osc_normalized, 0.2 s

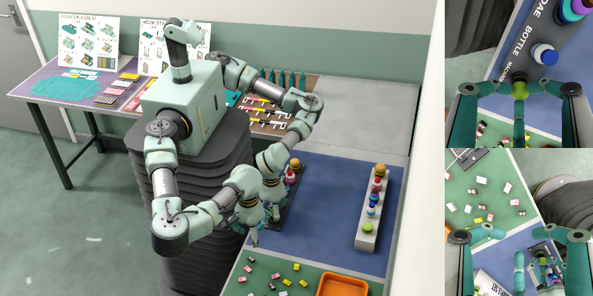R 332 -275 130, 0 0 -100, -50 87 0, 46, tips 0 -32 133, 27 15 133, -27 16 133. L 339 -92 44, 0 0 -100, 50 86 0, 27, tips 0 23 133, 17 -10 132, -19 -10 133. Base. Camera 732 -1162 1262, -36 70 -62, 92 37 -11

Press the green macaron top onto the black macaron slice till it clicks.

[0.000, 0.000, 0.000, 0.000, 0.000, 0.000, 0.35, 0.000, 0.000, 0.000, 0.000, 0.000, 0.000, 0.000, 0.000, 0.000, -0.001, 0.000, -0.040, 0.000, 0.000, 0.000, 0.83, 0.000, 0.000, 0.000, 0.000, 0.000, 0.000, 0.000, 0.000, 0.000, 0.000, 0.000, 0.000]
